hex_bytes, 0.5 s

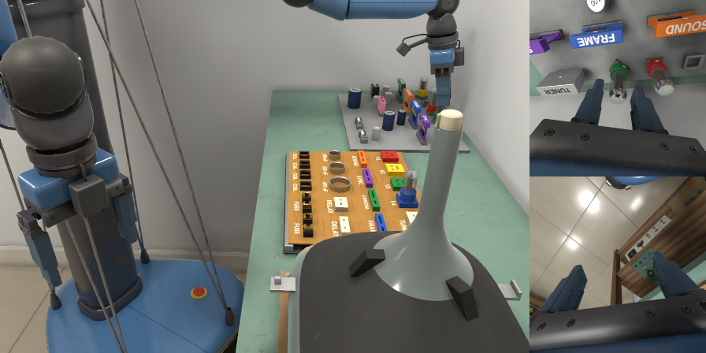R -221 360 438, 0 100 0, 66 0 75, 94. L 428 396 1043, 18 98 -7, 37 0 93, 40. Base. Camera 1221, -1 51 86, 100 2 0

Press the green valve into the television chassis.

8008008008008008000008677FB9D680080080093A800800800
